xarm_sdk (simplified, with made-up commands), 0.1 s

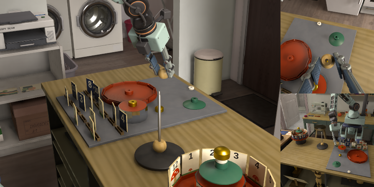R 639 -97 170, 45 29 -85, 54 -84 0, 36. Base. Camera 119 -1088 582, 37 84 -40, 91 -42 -3
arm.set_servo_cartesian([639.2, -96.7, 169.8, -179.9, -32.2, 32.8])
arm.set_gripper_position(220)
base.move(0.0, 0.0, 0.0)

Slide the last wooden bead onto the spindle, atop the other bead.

arm.set_servo_cartesian([613.6, -140.3, 188.5, -179.7, -32.0, 32.2])
arm.set_gripper_position(160)
base.move(-0.2, 0.0, 0.0)
